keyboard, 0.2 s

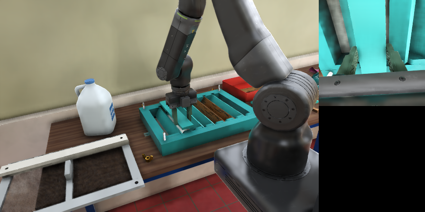R 50 454 760, 0 100 0, 94 0 33, 47. Base. Camera 533, -4 45 89, 100 9 0

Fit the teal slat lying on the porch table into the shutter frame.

> f9 x10
